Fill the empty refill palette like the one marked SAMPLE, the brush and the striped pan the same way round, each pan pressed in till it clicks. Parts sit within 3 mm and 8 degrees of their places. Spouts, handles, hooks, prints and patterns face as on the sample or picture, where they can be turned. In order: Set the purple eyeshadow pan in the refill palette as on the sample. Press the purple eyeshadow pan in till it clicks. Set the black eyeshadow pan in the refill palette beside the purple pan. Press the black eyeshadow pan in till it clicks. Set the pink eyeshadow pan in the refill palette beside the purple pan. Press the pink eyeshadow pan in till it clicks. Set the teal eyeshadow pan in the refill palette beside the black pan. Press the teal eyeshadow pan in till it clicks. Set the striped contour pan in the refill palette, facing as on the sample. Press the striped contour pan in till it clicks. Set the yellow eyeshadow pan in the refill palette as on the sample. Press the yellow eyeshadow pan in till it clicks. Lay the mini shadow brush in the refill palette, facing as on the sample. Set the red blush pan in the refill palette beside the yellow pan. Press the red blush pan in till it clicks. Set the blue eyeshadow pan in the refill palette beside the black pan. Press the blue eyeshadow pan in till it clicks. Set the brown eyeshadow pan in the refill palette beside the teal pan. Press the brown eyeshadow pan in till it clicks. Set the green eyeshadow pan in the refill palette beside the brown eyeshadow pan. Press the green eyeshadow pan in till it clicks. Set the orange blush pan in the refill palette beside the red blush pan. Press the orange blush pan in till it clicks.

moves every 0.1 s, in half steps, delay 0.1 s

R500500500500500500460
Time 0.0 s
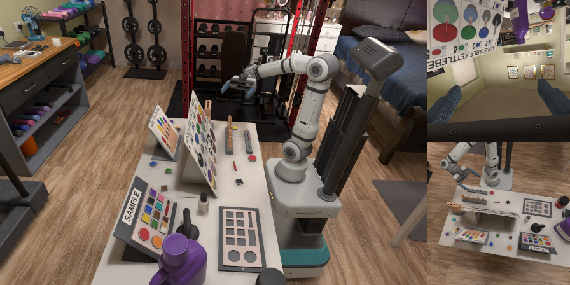C537 R530629514456507411589493455110e611589501

R492502506504500502460
R482508516510500506460
R466516530520498512460
R454522541528496518460
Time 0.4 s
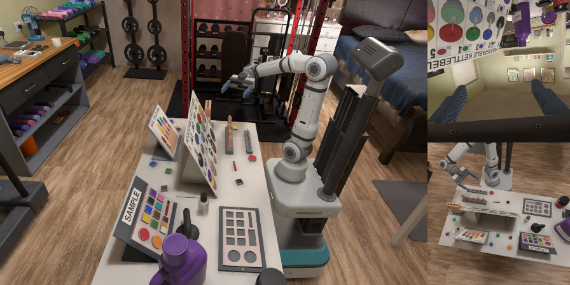C537 R526630517456512411590500455084e609589504

R441526549534494522460
R435530555540492526465
R433532555542490529500
R435532551544488529500
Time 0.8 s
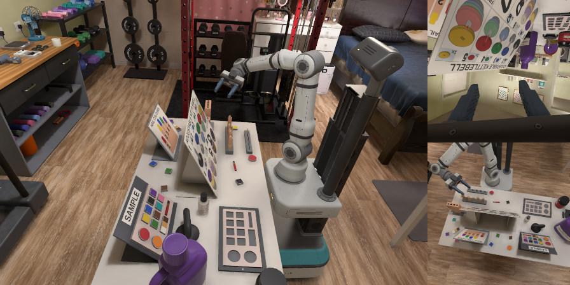C537 R513636528458528414590527465048e599591514

R439532547544486529500
R441530545544484527500
R441530543542482527500
R442530541542480527500
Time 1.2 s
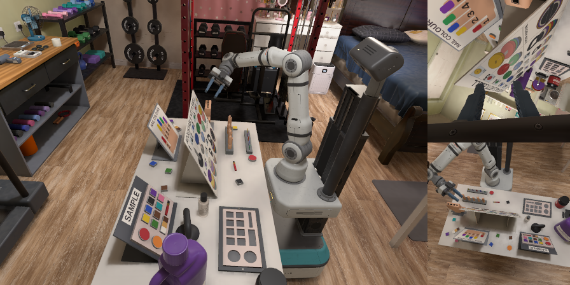C537 R502642536460544420585550485040e592593520

R444530539542478527500
R446528537540478528500
R448528535540476526500
R448530533540474526500
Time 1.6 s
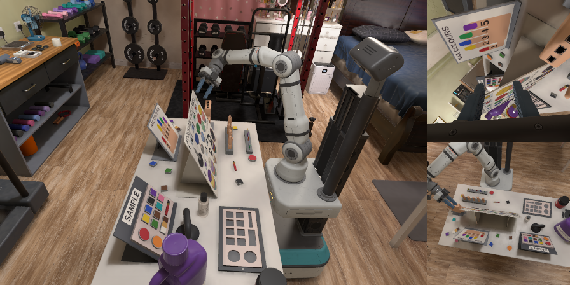C537 R491648544462559429574566515040e583596526

R448532533540474526500
R448534531540472524500
R450534531538470524500
R450536529538470524500
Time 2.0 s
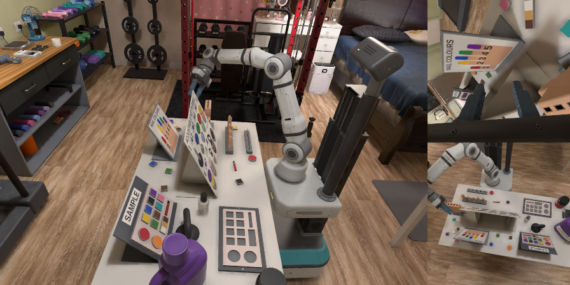C537 R480655551464572440555568548040e575600529

R452538529538470522500
R454538525538468522500
R454542525538466522500
R454544525538466520500
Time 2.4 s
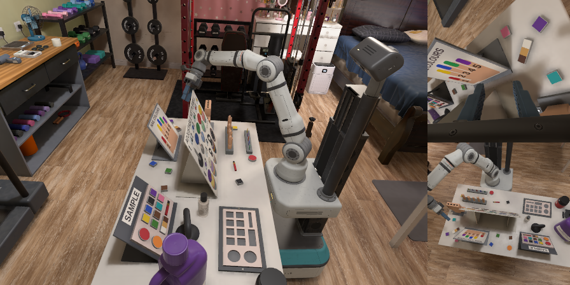C537 R469664557465582454527556578040e566605532

R456544525538466520500
R458550525536466518500
R458552523536466518500
R456560523536464516500
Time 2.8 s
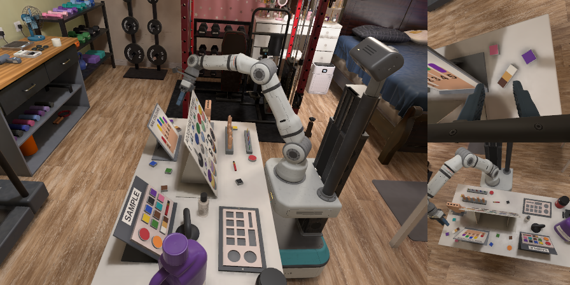C537 R461673562464587466503538593040e561608533

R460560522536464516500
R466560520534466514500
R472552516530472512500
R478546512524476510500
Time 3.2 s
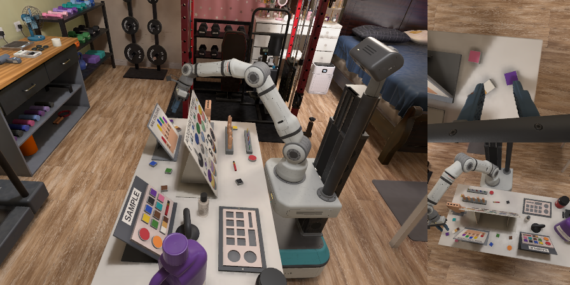C537 R453685566462590479476513596040e555613533

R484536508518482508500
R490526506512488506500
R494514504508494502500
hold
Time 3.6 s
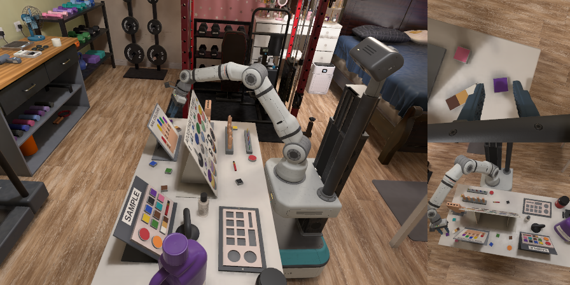C537 R450692567460590484464500593040e553615533

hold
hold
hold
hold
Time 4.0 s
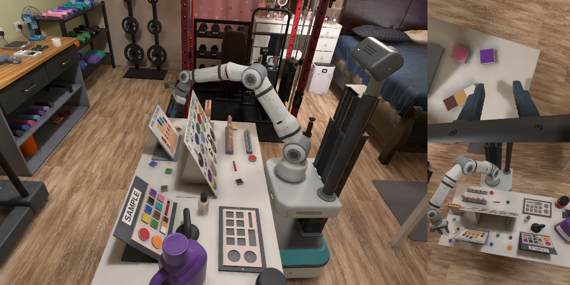C537 R450692568460591485464499593040e552615533

R492498492
R482498482498498502500
R468498472498498504500
R462498466498498504500
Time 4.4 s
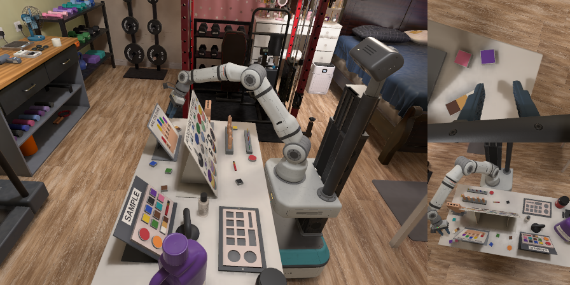C537 R448692565460590484463500593040e551615533

R460498464498498504500
R464500470498498504500
R472500478
R482502486
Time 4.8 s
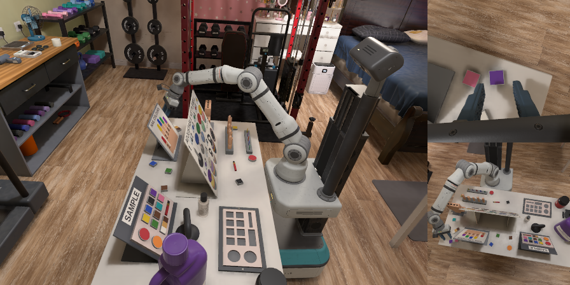C537 R440692559457589483462500593040e547618531

R492500494
hold
hold
R496506498
R490514496
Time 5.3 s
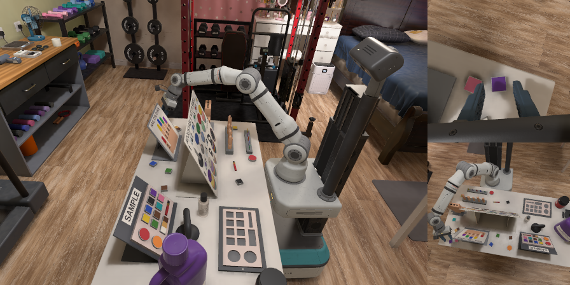C537 R438692558457589483462500593040e546619531

R488522496
R488528496
R492528498
R496526498
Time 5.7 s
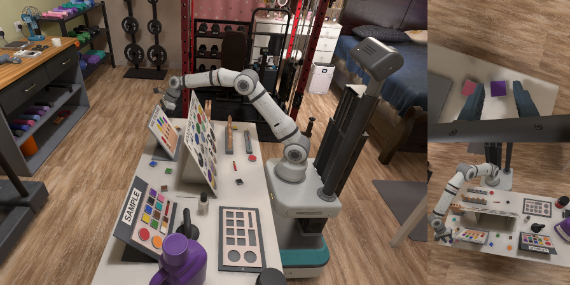C537 R436696557457589483462500593040e544621531

R500520500
R500514500500500500481
R500508498
hold
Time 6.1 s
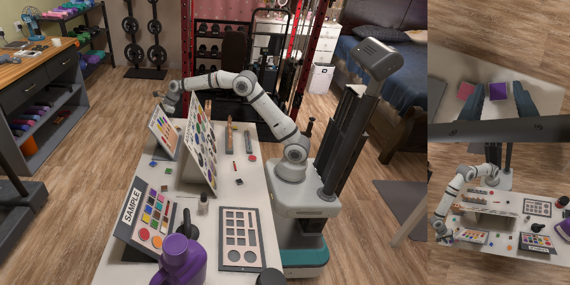C537 R435701557457589483462500593040e542623531

R502498498
R502498498
hold
hold
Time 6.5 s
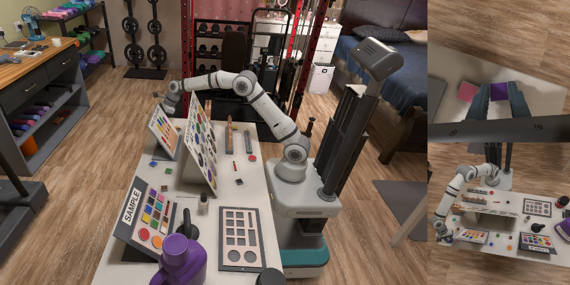C537 R436701556457589483462500593026e543623531

hold
R502482504
R504464508
R506440512
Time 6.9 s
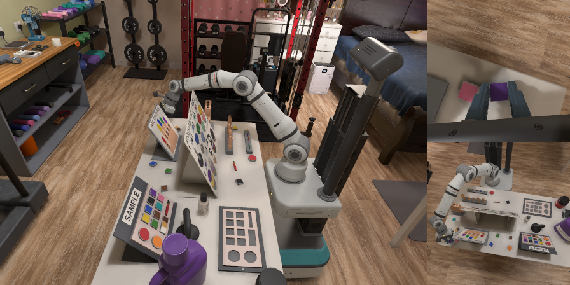C537 R436699557457589483462500593026e543622531

R508426514
R514406510
R520394502500502500500
R524388492500504498500
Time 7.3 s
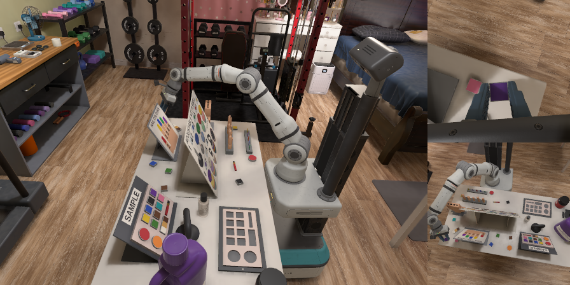C537 R438683559457589483462500593026e546619531

R528390484500506498500
R532394472498506498500
R536398460498506498500
R539404452
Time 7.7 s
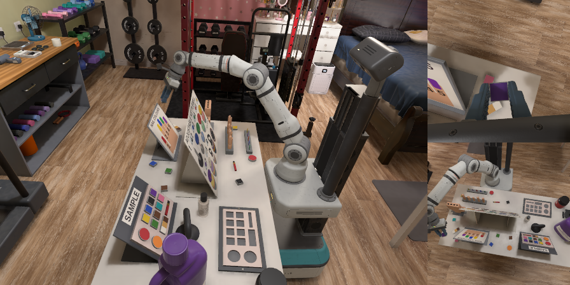C537 R445658553457589484467501594026e555610526

R541410443500506498500
R543416437498506498500
R543420429498506498500
R547428425498506498500
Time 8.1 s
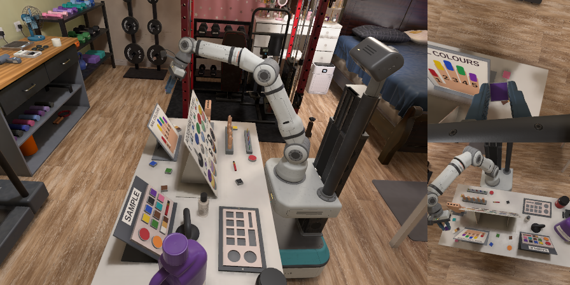C537 R452642543458589485470501595026e562604520

R549432419498506498500
R549438415498506498500
R549446413498506496500
R551454409498506496500
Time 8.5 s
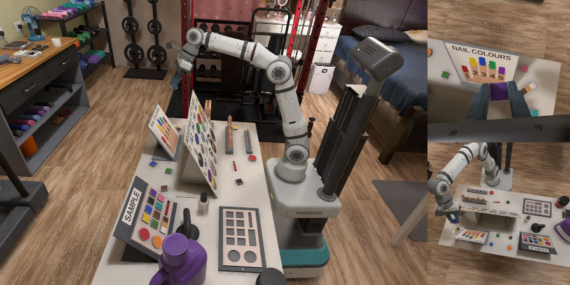C537 R462628526458590487475503597026e573598512

R551458405498506498500
R551466403498506498500
R551472401498506498500
R551482401498506498500
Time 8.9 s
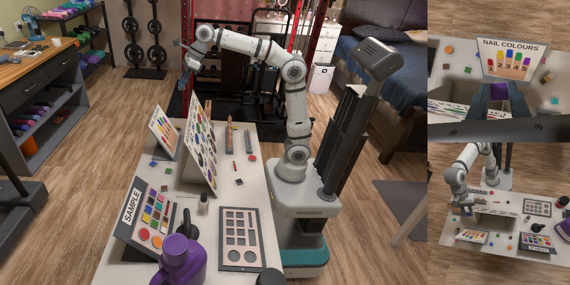C537 R474620504459590488480504598026e587592503

R553488399498506498500
R553500399498506498500
R551510399498506498500
R551520401498506496500
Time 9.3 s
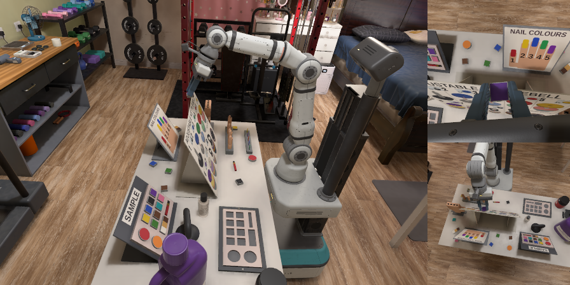C537 R484619483459591489485505599026e598590500

R551530403498506496500
R549542405498506498500
R549550409498506498500
R547558413498506498500
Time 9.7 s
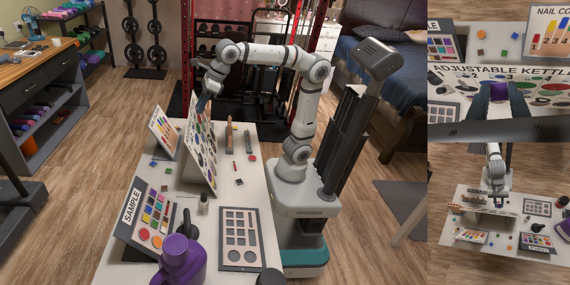C537 R493626465460591490489506599026e603590499

R543566419498506498500
R543572423498506498500
R541576427498506498500
R541580429498506498500
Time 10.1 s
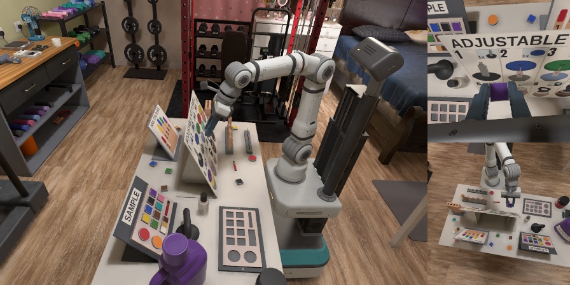C537 R502640449460591491494507600026e607590499

R541582431498504496500
R541584433498504496500
R539586436498506498500
R539588438498506498500
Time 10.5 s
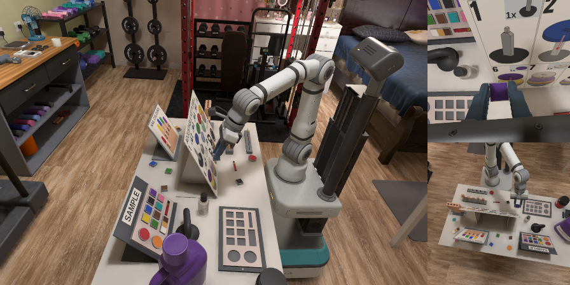C537 R512659433462592492498508600026e605590496

R539588440498504498500
R537588440498504498500
R539586440498504500500
R537582442
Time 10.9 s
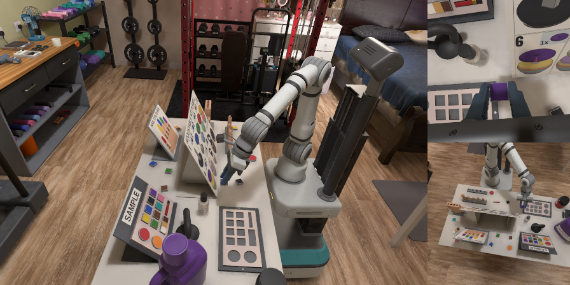C537 R519675422462592492501509600026e602590492

R535574448
R529564456498500498500
R524550464
R518536474
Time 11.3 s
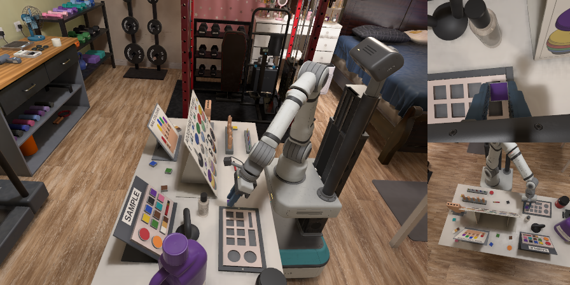C537 R526690412462592492502510599026e597592483

R514524482
R506512492
hold
hold
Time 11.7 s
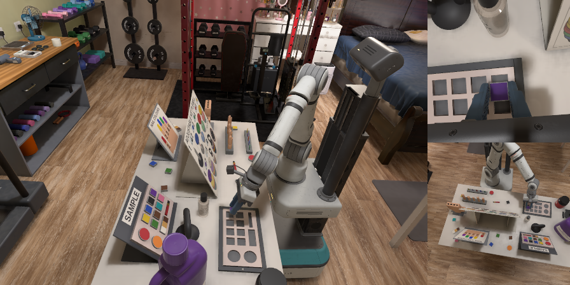C537 R528695409462592491502510599026e596593479

R500498500
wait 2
R496508498
R492516496502500502500
R490518498
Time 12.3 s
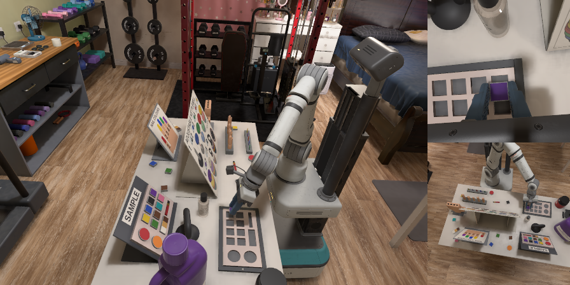C537 R527696408462592491502510599026e595593479

R492512500
R490510502
R488510500
R490508502
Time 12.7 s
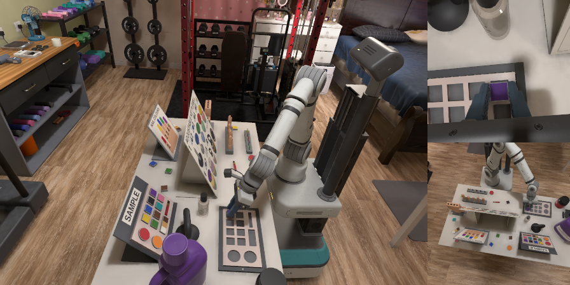C537 R525699408462592492502509600026e593594476

R496504506
R496504506
R496504504
hold
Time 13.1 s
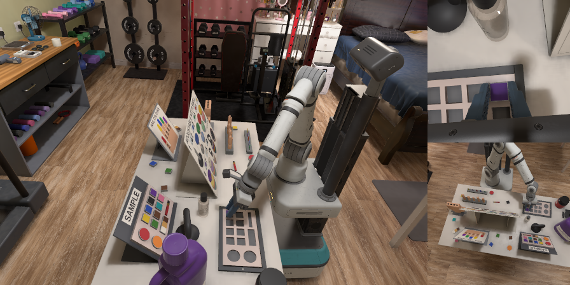C537 R525699409462592492502510600026e593594476

hold
R498502502500500500510
R498502500500500500508
hold
R502498500
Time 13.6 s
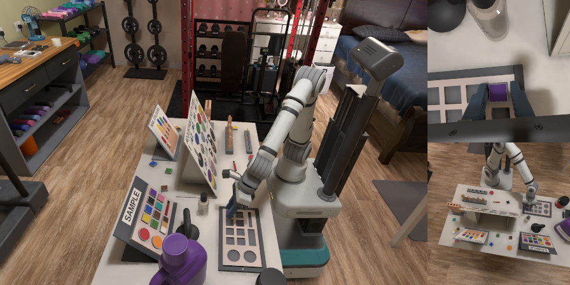C537 R524700409462592491502510599036e593594476

R502490498
R500482492
R498484474
R496492460
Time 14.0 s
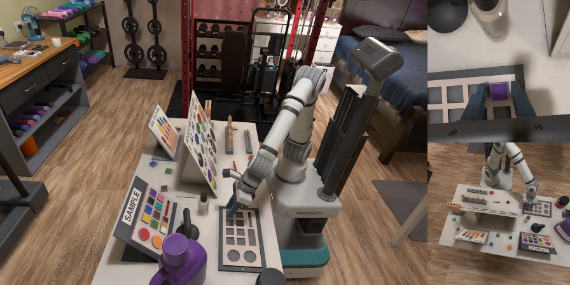C537 R525698408462592492502510600034e593594477

R498504468
R500510488
R500514500
R500518502
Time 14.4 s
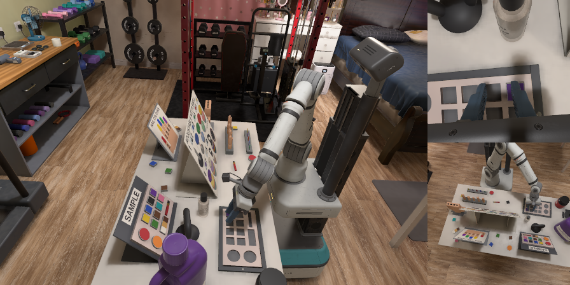C537 R524698403462592492502510600034e591596473

R500522500
R500524500500500500500
R500524500
hold
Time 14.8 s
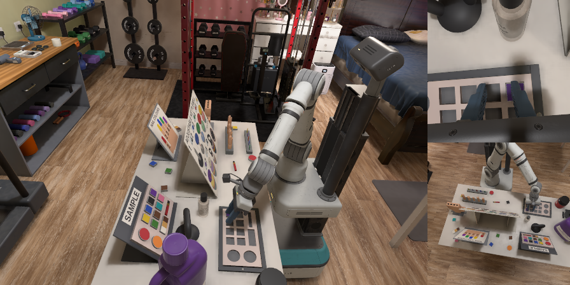C537 R524699403461592492502509600034e591596472

hold
R500510500
R500494504
R506472518498496496500
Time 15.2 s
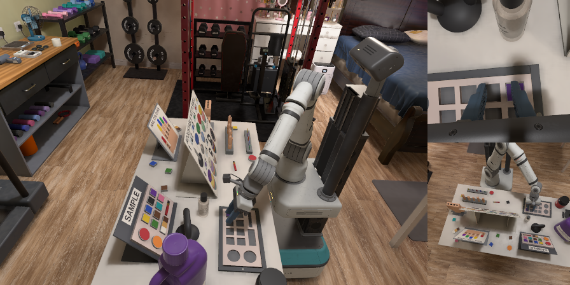C537 R524699403461592493501508600034e591596472

R512452538500490496506
R523454562502482494500
R529472582506476494500
R531488594508474492500
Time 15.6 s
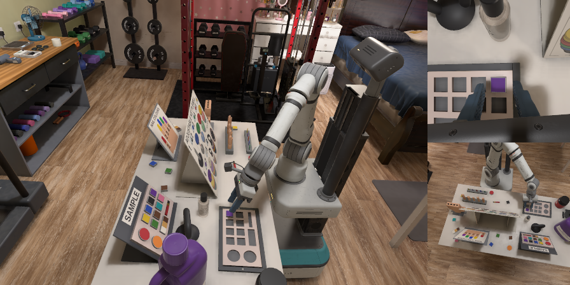C537 R527691412465593490493508599040e596593481

R529496598508472492500
R527502598508472494500
R527504598508474496500
R525508592508476496500
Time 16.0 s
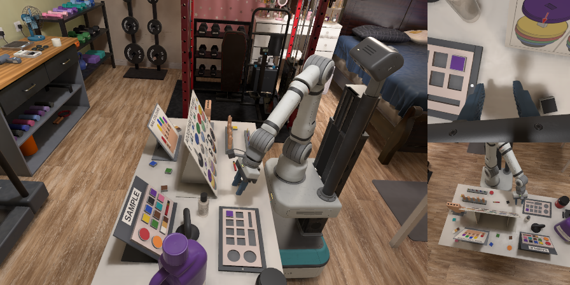C537 R533690432471595489474503596040e606590496

R521512584508480496500
R517514570506488498500
R515516556502494500500
R510516538
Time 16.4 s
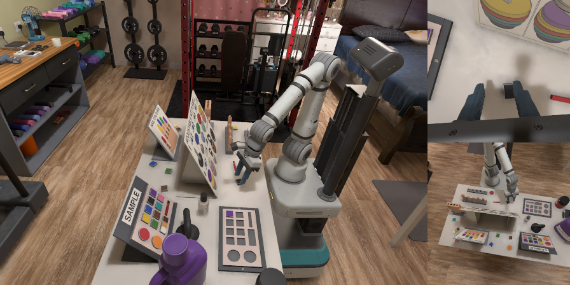C537 R538693449474596489462500592040e616590505

R506514524
R502508512
hold
hold
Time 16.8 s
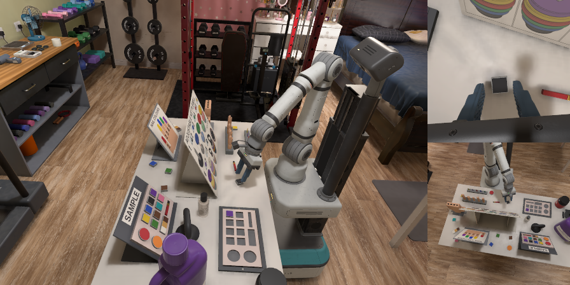C537 R539695453474596489462500592040e618590506

hold
R498510498
R498520496502498500500
R496526494
R496524496
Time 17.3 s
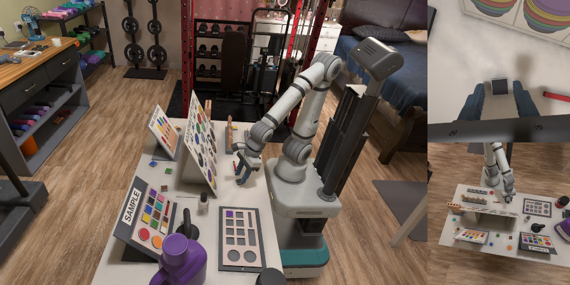C537 R538698452474596490461499592040e615590504

R498518498
R500512500500500500481
hold
R500502502
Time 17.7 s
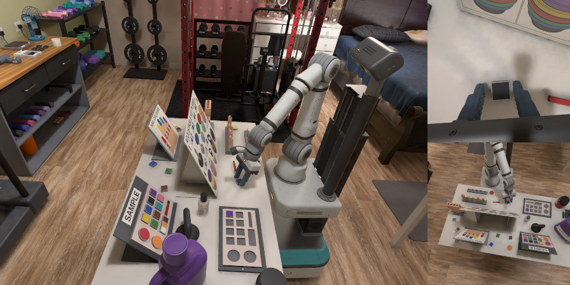C537 R538701452474596490461499592040e613589503

hold
R498500502
R498500502
hold
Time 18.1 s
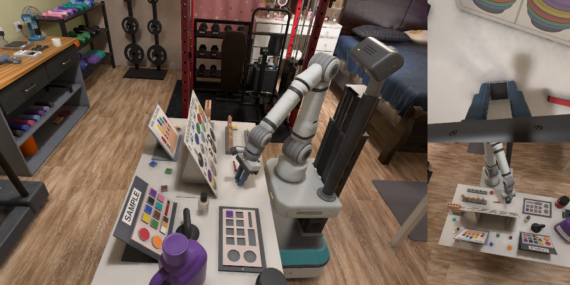C537 R538701452474596490461499592026e613589503

R500500500500500500494
R500500500
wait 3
R498484494500492500500
R494468486500484500500
R488452470502474498500
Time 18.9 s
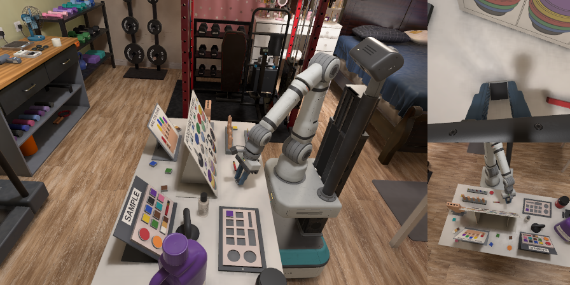C537 R537699451474596489458499591026e613589503

R481446452504464498500
R477450430506452500500
R477462414506446500500
R479478404506444500500
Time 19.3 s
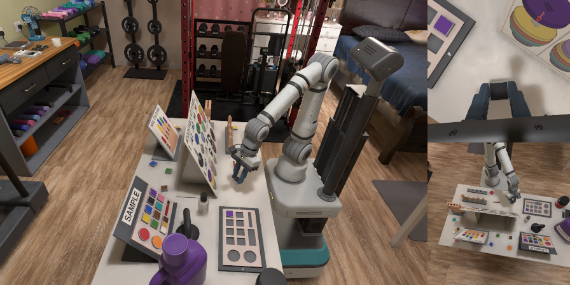C537 R534689441479597486434497575026e612589502

R481492402506442500500
R483502402506442502500
R483510402506444502500
R485518406504446502500
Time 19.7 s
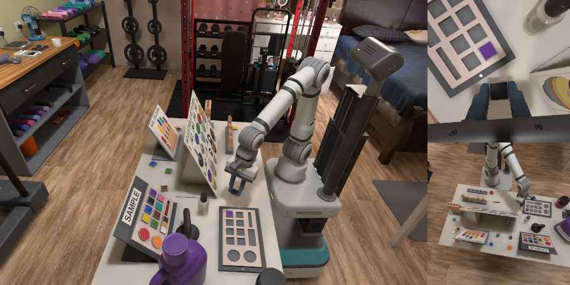C537 R530688420485597483410493543026e600591491

R487524414504450502500
R487530426504458504500
R489532440502468504500
R494526460500478502500
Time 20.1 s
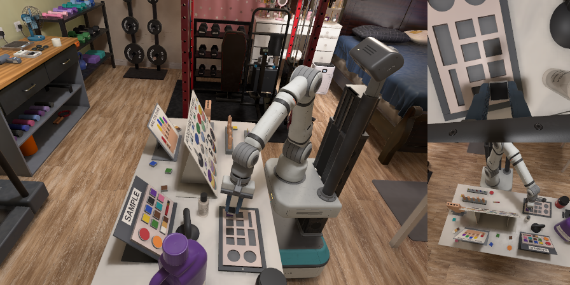C537 R527693403489598483401491510026e590595478

R496518476500486500500
R498510490
hold
hold
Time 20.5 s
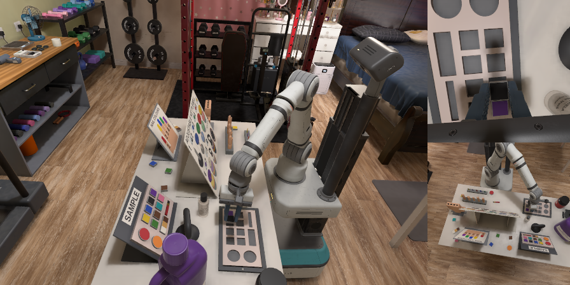C537 R526697399490598482400490502026e586597472

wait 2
R498506498
R498512498502500502500
R498516496
R500512494
